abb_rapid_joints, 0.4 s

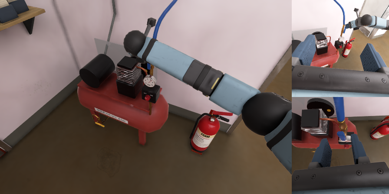R joints 68 -10 -74 65 -163 82 71, 713 173 965, 74 -1 -67, -2 -100 0, 42. L joints -8 43 52 118 -68 71 -36, 416 568 1159, 76 -64 -7, -64 -77 2, 94. Torso joints 266. Camera 144 21 1336, 65 18 -74, 26 -96 0
T_ROB_R: MoveAbsJ [68.2,-10.0,-73.9,65.3,-163.4,81.5,71.4], vmax, fine, tool0;
T_ROB_R: g_MoveTo 42.4;
T_ROB_L: MoveAbsJ [-8.4,43.1,52.5,117.7,-67.5,71.2,-36.1], vmax, fine, tool0;
T_ROB_L: g_MoveTo 94.0;
Set_torso [266.4];

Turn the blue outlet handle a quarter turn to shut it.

T_ROB_R: MoveAbsJ [71.6,-10.6,-81.7,58.2,-157.5,74.1,75.1], vmax, fine, tool0;
